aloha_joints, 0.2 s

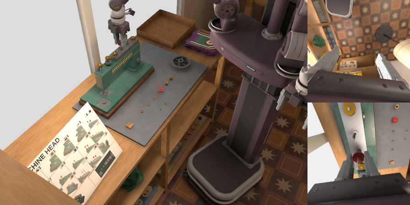R joints 41 55 -5 86 -1 44 -60, 432 -509 286, 0 -1 -100, -34 94 -1, 29. L joints 36 -19 45 100 0 54 -36, 294 359 432, 0 0 -100, 0 100 0, 94. Torso joints 935. Base. Camera 1072 623 1230, -41 -55 -73, -80 60 -1
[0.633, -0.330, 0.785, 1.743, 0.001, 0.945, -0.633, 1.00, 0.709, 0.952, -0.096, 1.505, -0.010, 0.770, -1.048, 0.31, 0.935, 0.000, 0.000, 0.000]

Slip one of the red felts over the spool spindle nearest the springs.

[0.633, -0.330, 0.785, 1.743, 0.001, 0.945, -0.633, 1.00, 0.709, 0.958, -0.090, 1.506, -0.010, 0.755, -1.047, 0.20, 0.935, 0.000, 0.000, 0.000]
